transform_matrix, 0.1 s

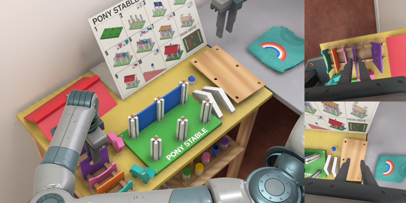R 598 -312 914, 0 0 -100, -13 -99 0, 37. L 578 324 817, 0 -1 -100, 100 -9 0, 19. Base. Camera -26 666 1908, 45 -44 -78, -70 -71 0
right matrix: 0.992 -0.128 -0.001 0.598 -0.128 -0.992 -0.003 -0.312 -0.001 0.003 -1.000 0.914; gripper: 0.037
left matrix: 0.095 0.996 0.001 0.578 0.995 -0.095 -0.006 0.324 -0.006 0.002 -1.000 0.817; gripper: 0.019
base: 0.000 0.000 0.000

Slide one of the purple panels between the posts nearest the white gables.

right matrix: 0.992 -0.129 -0.001 0.598 -0.129 -0.992 -0.002 -0.313 -0.001 0.002 -1.000 0.914
left matrix: 0.094 0.996 0.005 0.578 0.996 -0.094 0.000 0.324 0.001 0.005 -1.000 0.817; gripper: 0.006
